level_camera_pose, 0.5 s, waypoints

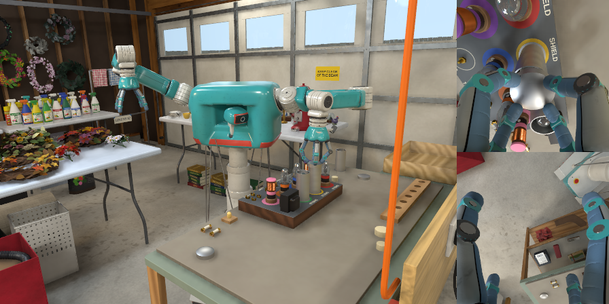R -411 182 1399, 0 100 0, 93 0 -36, 126, tips 0 -73 123, 72 0 123, 0 72 123, -72 0 123. L 299 366 1160, -5 100 -1, 98 5 -20, 37, tips 0 24 121, 27 0 122, 0 -26 122, -26 0 122. Base. Camera 546, -1 27 96, 100 4 0
R397546600500600500593500464126t500500500i500500500m500500500r500500500 L575592540495600499598505480037t500500500i500500500m500500500r500500500 B500500500

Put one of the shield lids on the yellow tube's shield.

L574593540495600499598505480022t500479489i464500478m500534479r534500480
